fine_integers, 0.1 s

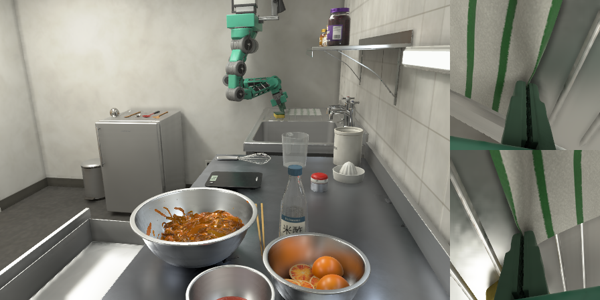R 273 -2 897, 34 -2 -94, 94 -1 34, 2. L 278 220 897, 34 -1 -94, -94 2 -34, 2. Base. Camera 332 -2599 1360, -19 94 -27, 98 19 -3
27293,-217,89655,20441,20085,3445,186,27848,21959,89729,-20152,20601,-3602,184,0,0,0

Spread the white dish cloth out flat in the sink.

27247,-230,89907,20436,20092,3441,1202,27692,21963,89930,-20155,20603,-3591,1201,10,1,0
